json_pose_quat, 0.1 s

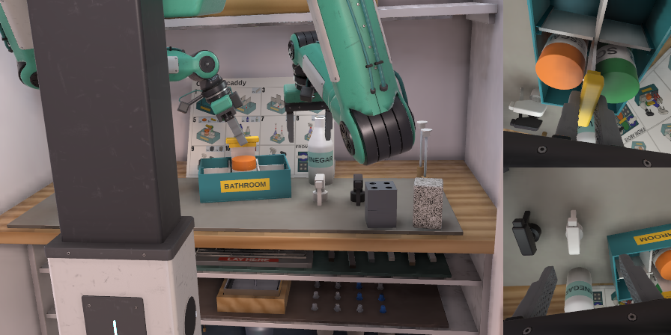R 454 -230 982, 26 4 -97, -17 99 -1, 72. L 566 -52 948, 8 -42 -91, 98 19 0, 17. Base. Camera -858 -316 1287, 95 16 -28, 15 -99 -5
{"right": {"position": [0.454, -0.230, 0.982], "rotation": [0.131, -0.086, 0.988, 0.009], "gripper": 0.072}, "left": {"position": [0.566, -0.052, 0.948], "rotation": [0.167, 0.620, 0.754, -0.140], "gripper": 0.017}, "base": [0.000, 0.000, 0.000]}

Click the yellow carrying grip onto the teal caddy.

{"right": {"position": [0.453, -0.230, 0.982]}, "left": {"position": [0.566, -0.053, 0.940], "gripper": 0.000}}
